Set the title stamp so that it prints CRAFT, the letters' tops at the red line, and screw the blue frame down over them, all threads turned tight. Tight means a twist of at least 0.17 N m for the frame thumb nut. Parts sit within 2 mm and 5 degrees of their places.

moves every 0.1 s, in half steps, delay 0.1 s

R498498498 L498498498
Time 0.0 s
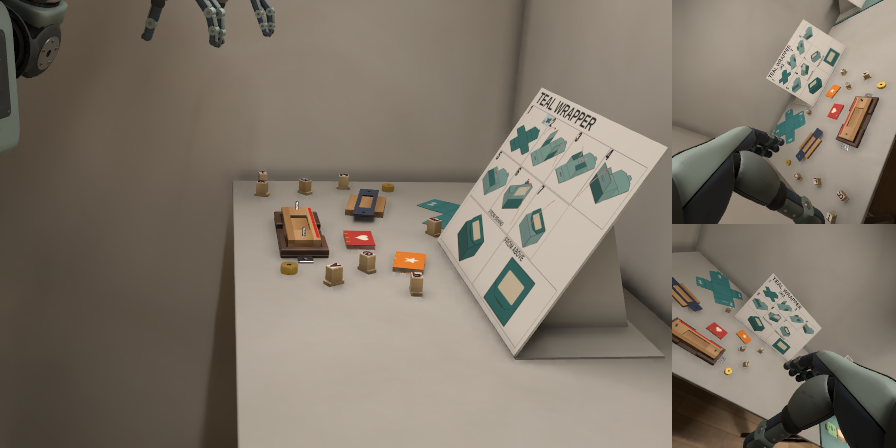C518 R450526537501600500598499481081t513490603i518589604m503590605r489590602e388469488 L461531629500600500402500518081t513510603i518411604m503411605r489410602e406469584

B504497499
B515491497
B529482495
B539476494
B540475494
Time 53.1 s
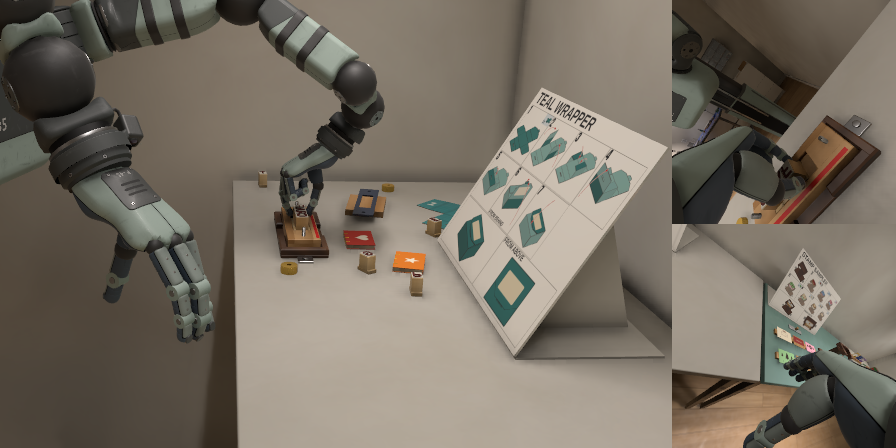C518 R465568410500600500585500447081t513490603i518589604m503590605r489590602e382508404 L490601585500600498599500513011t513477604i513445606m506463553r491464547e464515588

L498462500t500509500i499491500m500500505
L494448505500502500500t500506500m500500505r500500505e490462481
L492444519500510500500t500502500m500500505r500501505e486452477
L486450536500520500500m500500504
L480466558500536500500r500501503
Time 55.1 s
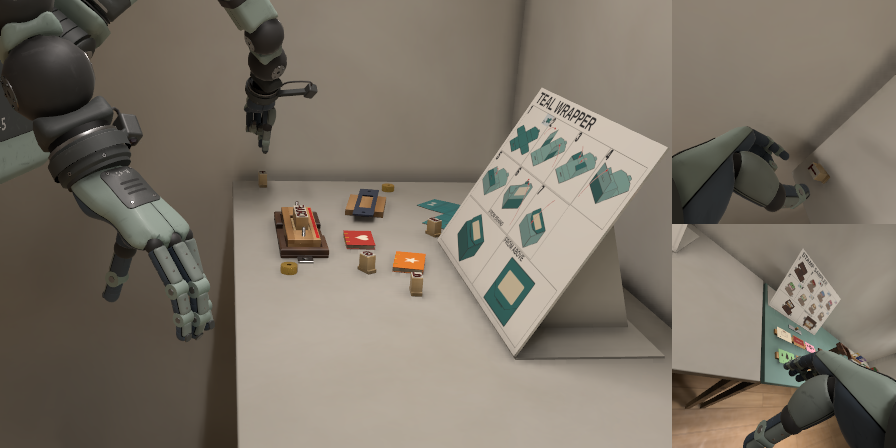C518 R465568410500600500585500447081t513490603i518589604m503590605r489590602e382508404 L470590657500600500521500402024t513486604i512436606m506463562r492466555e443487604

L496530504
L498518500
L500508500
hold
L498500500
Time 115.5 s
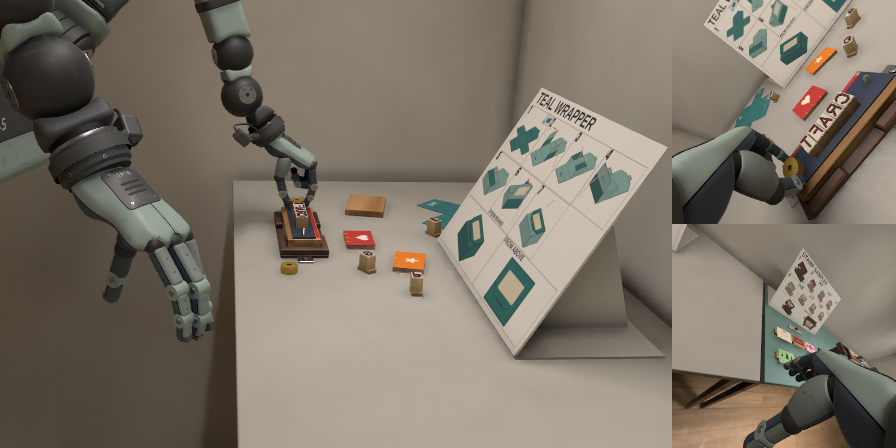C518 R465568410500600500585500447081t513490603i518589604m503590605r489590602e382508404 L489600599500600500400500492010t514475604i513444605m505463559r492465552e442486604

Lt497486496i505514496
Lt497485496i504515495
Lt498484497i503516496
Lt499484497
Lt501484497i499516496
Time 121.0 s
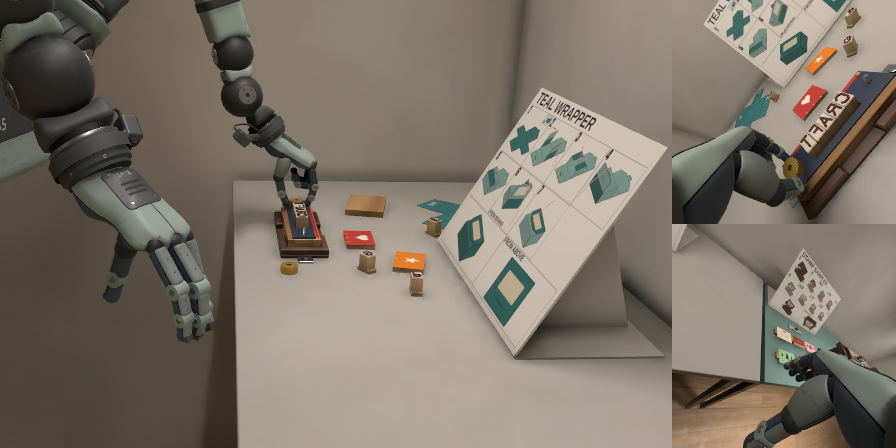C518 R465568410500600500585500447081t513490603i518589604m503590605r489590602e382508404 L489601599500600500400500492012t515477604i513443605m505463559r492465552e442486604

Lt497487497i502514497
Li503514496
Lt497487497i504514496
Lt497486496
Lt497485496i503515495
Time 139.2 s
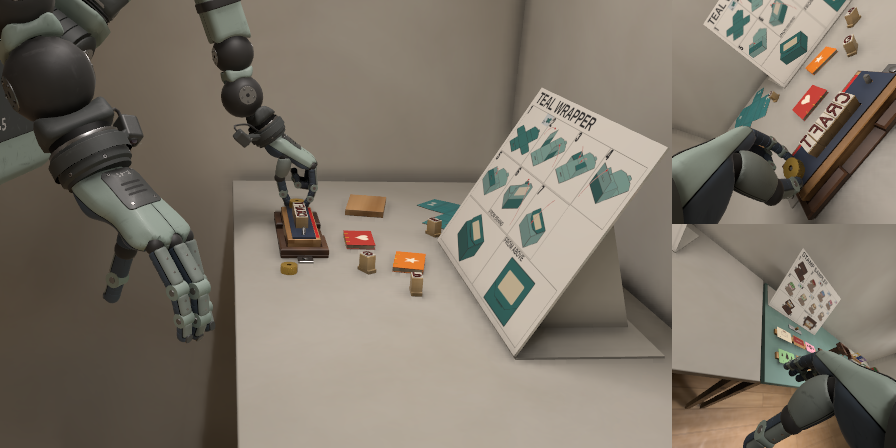C518 R465568410500600500585500447081t513490603i518589604m503590605r489590602e382508404 L489601599500600500400500492009t510475604i518445605m505463559r492465552e442486604

Li499516496
Lt496497500i503503500
Lt496500499i504501499
Lt495502499i504499499
Lt499504500i501497500
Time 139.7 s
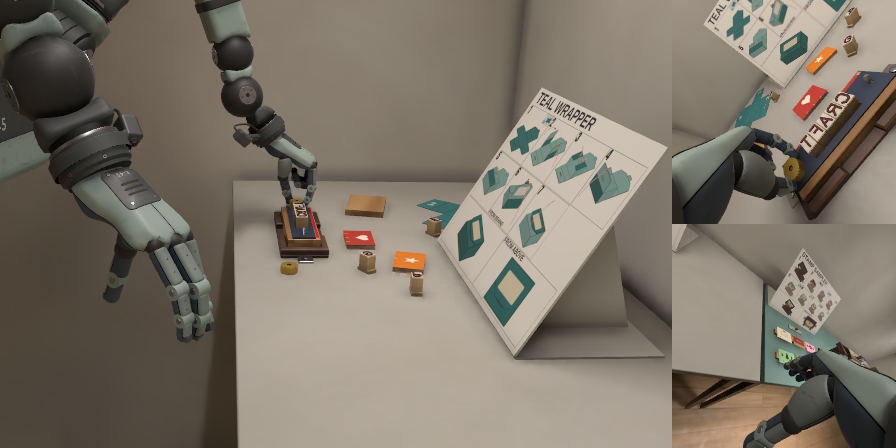C518 R465568410500600500585500447081t513490603i518589604m503590605r489590602e382508404 L489601599500600500400500492004t501472604i526448606m505463559r492465552e442486604

Lt504506500i495494500
Lt512507500i489493500
Lt515506500i486495500
Lt511502500i489499500
Lt506494499i495506499
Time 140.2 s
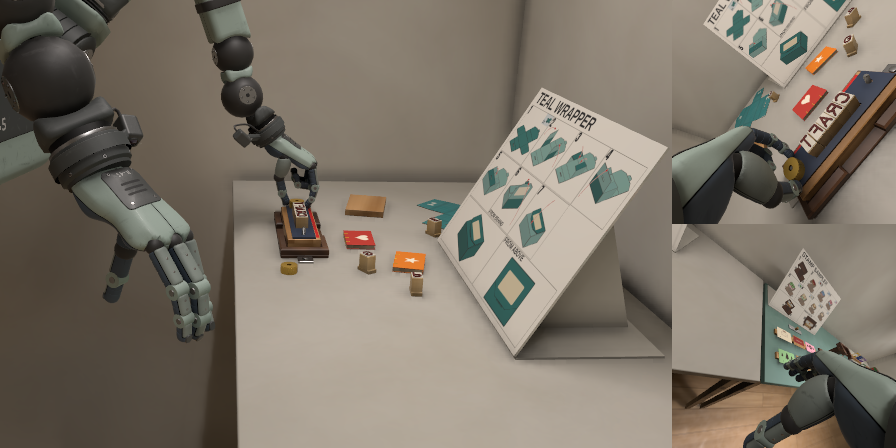C518 R465568410500600500585500447081t513490603i518589604m503590605r489590602e382508404 L489601599500600500400500492015t510479604i518441605m505463559r492465552e442486604

Lt502487497i500513497
Lt501485496i502516496
Lt497487497
Lt497487497i503514497
Li504514496
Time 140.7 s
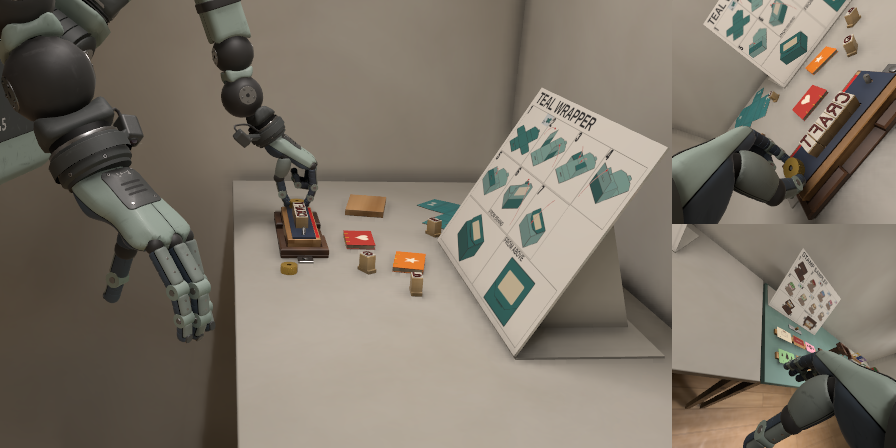C518 R465568410500600500585500447081t513490603i518589604m503590605r489590602e382508404 L489601599500600500400500492010t515476604i513445605m505463559r492465552e442487604

Lt497486496
Lt497485496i503515495
Lt497484496i502515495
Lt499483497i502515496
Li500516496
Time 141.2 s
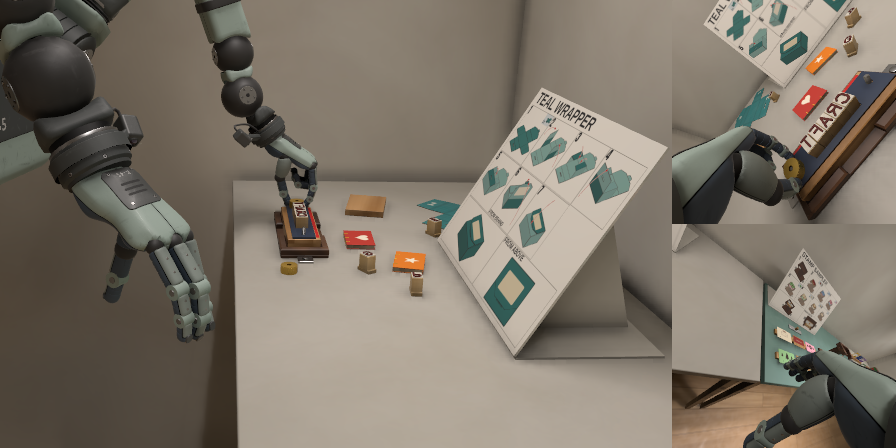C518 R465568410500600500585500447081t513490603i518589604m503590605r489590602e382508404 L489601599500600500400500492008t508475604i519445605m505463559r492465552e442486604

Lt502484497
Lt496498500i503502500
Lt495501500i504499499
Lt496503500i503498499
Lt502506500i498495499
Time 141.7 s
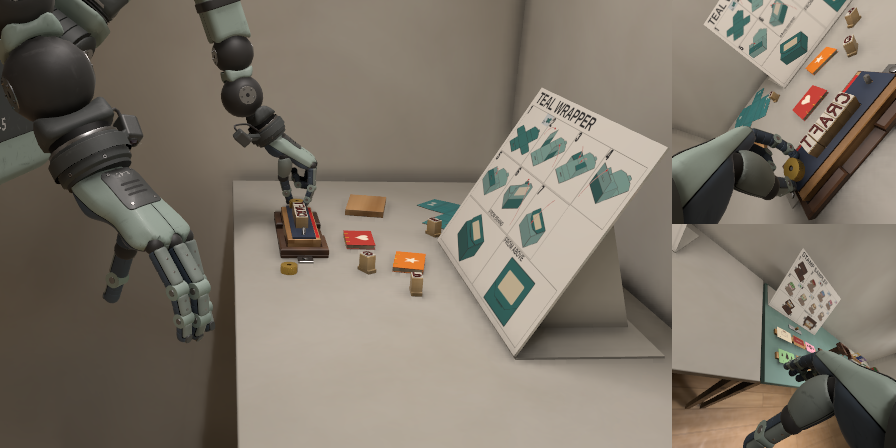C518 R465568410500600500585500447081t513490603i518589604m503590605r489590602e382508404 L489601599500600500400500492004t501471604i527448606m505463559r492465552e442486604

Lt509508500i491493500
Lt514507500i486494500
Lt513503499i488497500
Lt508497499i493503499
Lt504490498i499511498
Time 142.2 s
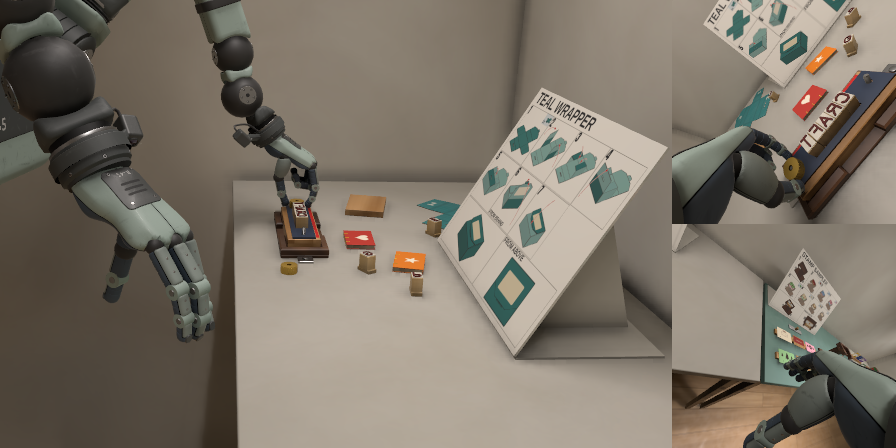C518 R465568410500600500585500447081t513490603i518589604m503590605r489590602e382508404 L489601599500600500400500492015t512479604i515440605m505463559r492465552e442486604

Lt501485497i501515497
Lt498487497i502514497
Lt497487497
Li503514496
Lt497486496i504514496
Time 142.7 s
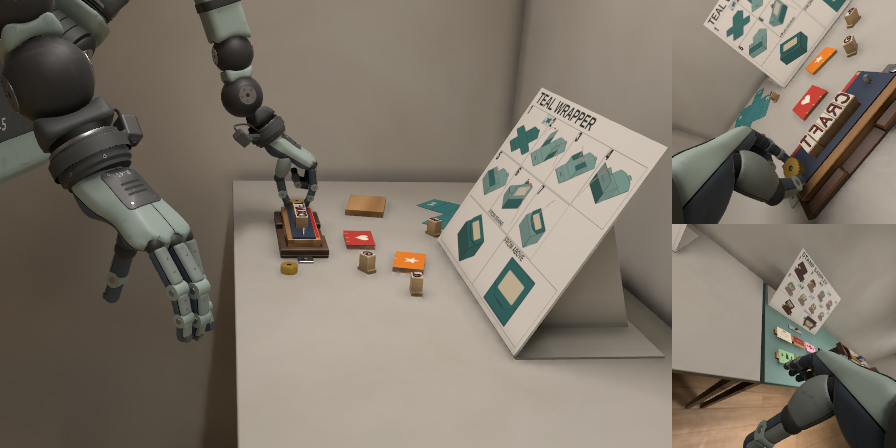C518 R465568410500600500585500447081t513490603i518589604m503590605r489590602e382508404 L489601599500600500400500492010t514476604i513444605m505463559r492465552e442486604

Lt497485496i504514496
Lt497484496i504515495
hold
Lt500483497i501516496
Lt501484497i499516496
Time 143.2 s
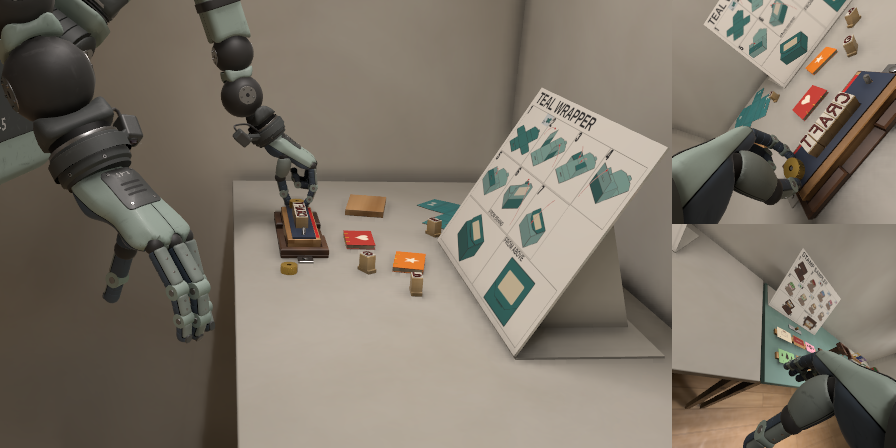C518 R465568410500600500585500447081t513490603i518589604m503590605r489590602e382508404 L489601599500600500400500492007t507474604i521446605m505463559r492465552e442486604

Lt496497500i503503500
Lt495500500i503500500
Lt496502500i504498500
Lt499504500i500496500
Lt506507500i494494500
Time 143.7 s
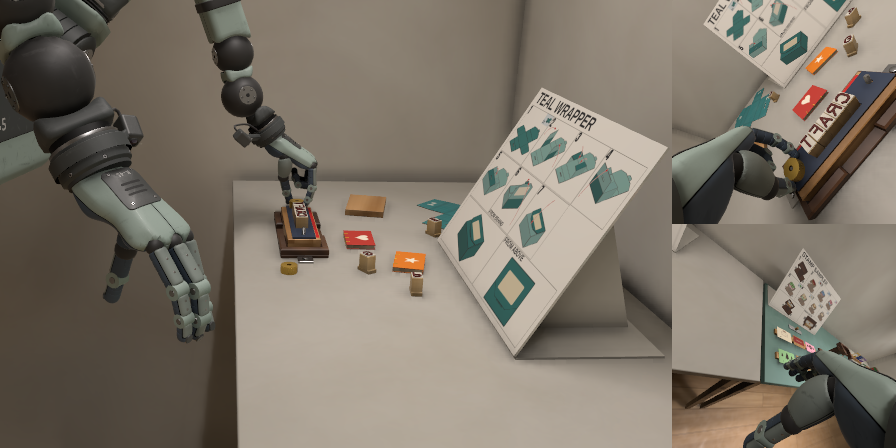C518 R465568410500600500585500447081t513490603i518589604m503590605r489590602e382508404 L489601599500600500400500492005t500472604i527447606m505463559r492465552e442486604

Lt513507500i488494500
Lt515505500i486496500
Lt511500499i491501499
Lt505493498i496508498
Lt501486497i501514497
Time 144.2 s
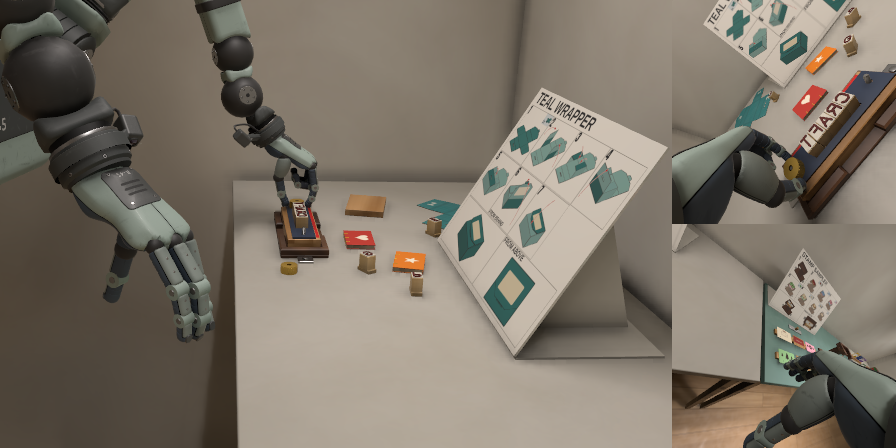C518 R465568410500600500585500447081t513490603i518589604m503590605r489590602e382508404 L489601599500600500400500492015t514479604i513441606m505463559r492465552e442486604

Lt500485497i502515497
Lt497487497
Lt497487496i503514496
Lt497486496
Lt497486496i504514495
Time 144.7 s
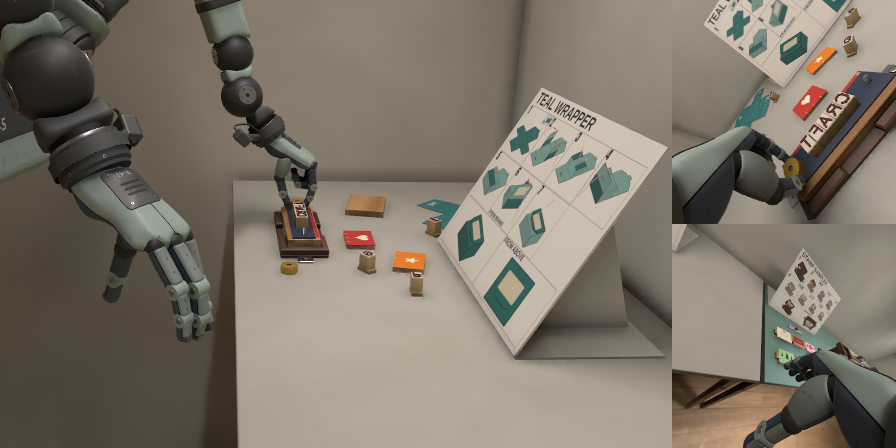C518 R465568410500600500585500447081t513490603i518589604m503590605r489590602e382508404 L489601599500600500400500492010t514476604i513444606m505463559r492465552e442486604

Lt497485496i503515495
Lt498484496i503515495
Lt499483497
Lt500483497i500516496
hold
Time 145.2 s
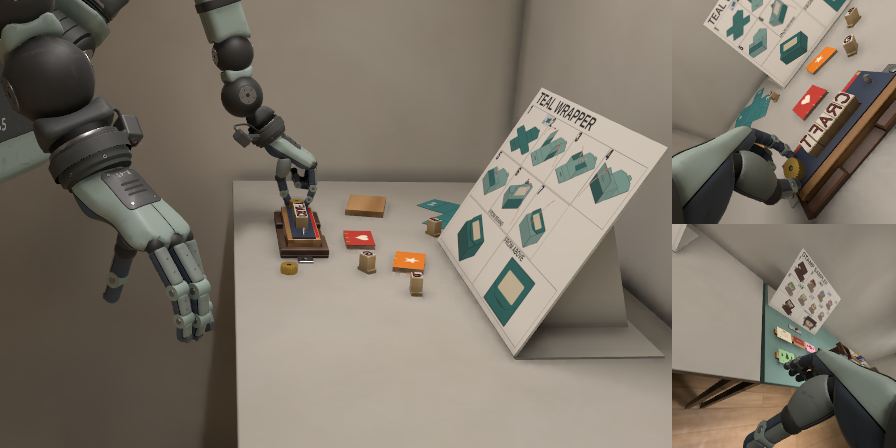C518 R465568410500600500585500447081t513490603i518589604m503590605r489590602e382508404 L489601599500600500400500492007t507474604i522446605m505463559r492465552e442486604

Lt496499500i504502500
Lt495502500i504499499
Lt497504500i502497499
L498500500t503506500i497494500
Lt510507500i490493500
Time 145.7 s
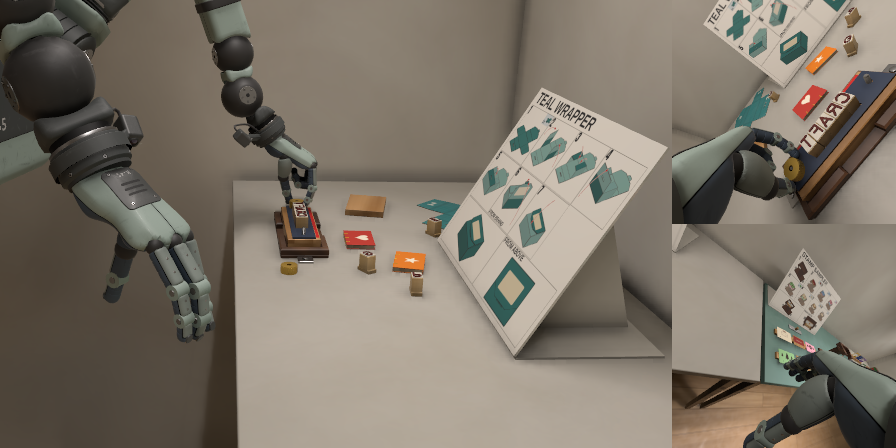C518 R465568410500600500585500447081t513490603i518589604m503590605r489590602e382508404 L489601599500600500400500492005t499473604i528447605m505463559r492465552e442486604

Lt515506500i486494500
Lt512502500i488498500
Lt507496499i494505499
Lt502489497i499512498
Lt501485496i502516496
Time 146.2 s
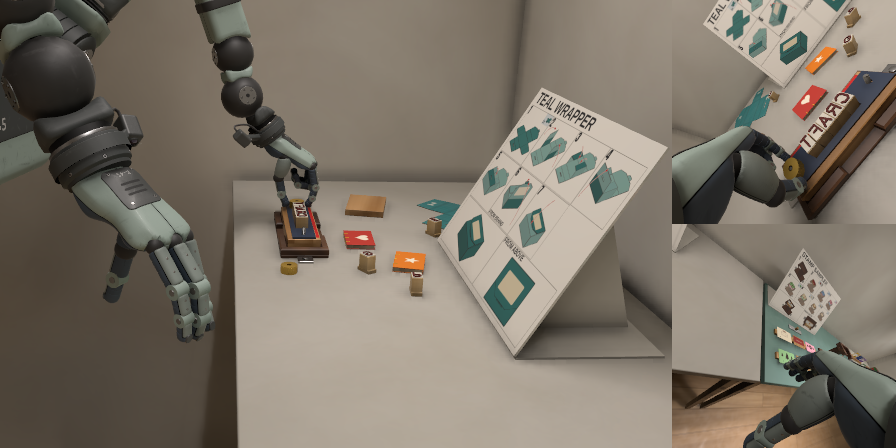C518 R465568410500600500585500447081t513490603i518589604m503590605r489590602e382508404 L489601599500600500400500492014t515478604i513441605m505463559r492465552e442487604

Lt498487497
Lt498487497
Lt497486496i503514496
Lt497486496i504514496
Lt497485496i505515496
